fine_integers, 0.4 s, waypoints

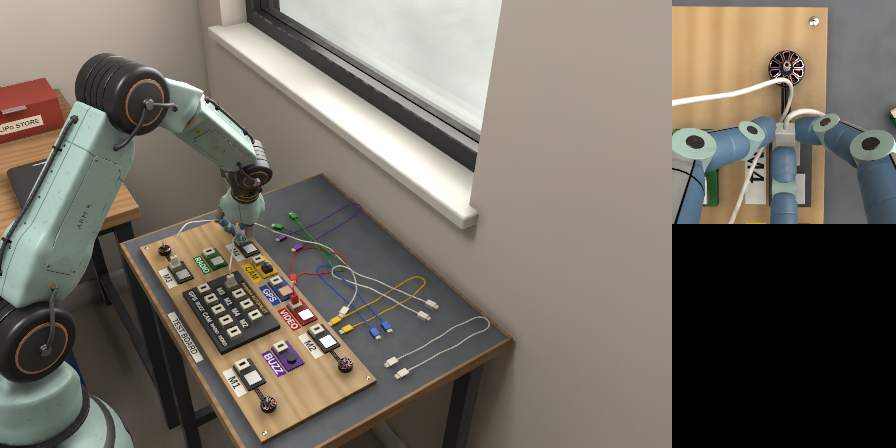R 507 95 48, 15 38 -91, 65 -73 -21, 13, tips 0 -14 146, 12 8 146, -13 8 146. Base. Camera -279 -744 934, 64 46 -61, 58 -81 0
50711,9541,4844,-26331,-9347,-3874,1300,0,-1356,14626,1207,834,14649,-1322,763,14641,0,0,0

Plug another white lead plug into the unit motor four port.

50706,9415,4701,-26335,-9349,-3879,40,0,-560,14229,224,122,14052,-325,211,14067,-5,2,0
